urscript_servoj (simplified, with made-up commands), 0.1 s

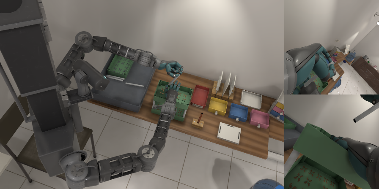R joints 84 9 -97 60 84 -11 6, 719 138 112, 34 40 -85, 55 65 52, 30, tips 55 104 75, 27 144 97, 5 153 102, -17 144 98. L joints 119 42 -117 90 68 -15 123, 720 97 357, 32 -88 -35, -94 -35 0, 0, tips 18 -36 106, 19 -56 107, 7 -45 63, -10 -43 55. Torso joints 209. Base. Camera 61 -747 1500, 28 55 -79, 92 -38 6
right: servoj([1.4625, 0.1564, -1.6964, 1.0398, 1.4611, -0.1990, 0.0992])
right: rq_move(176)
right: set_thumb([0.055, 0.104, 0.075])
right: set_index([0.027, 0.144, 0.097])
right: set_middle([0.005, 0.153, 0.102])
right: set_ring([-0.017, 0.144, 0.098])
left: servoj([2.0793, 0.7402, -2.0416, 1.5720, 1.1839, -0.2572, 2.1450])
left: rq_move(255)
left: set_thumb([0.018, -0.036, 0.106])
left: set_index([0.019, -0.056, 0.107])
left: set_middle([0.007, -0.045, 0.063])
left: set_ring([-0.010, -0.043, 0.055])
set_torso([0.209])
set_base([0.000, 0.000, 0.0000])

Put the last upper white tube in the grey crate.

right: servoj([1.4402, 0.1667, -1.7075, 1.0571, 1.4253, -0.1776, 0.1342])
right: rq_move(217)
right: set_index([0.026, 0.134, 0.106])
right: set_ring([-0.018, 0.140, 0.104])
left: servoj([2.2406, 0.8058, -2.1555, 1.6725, 1.3050, -0.3958, 2.0179])
left: rq_move(254)
left: set_thumb([0.021, -0.050, 0.099])
left: set_index([0.022, -0.042, 0.098])
set_torso([0.208])
set_base([0.000, 0.000, -0.0002])
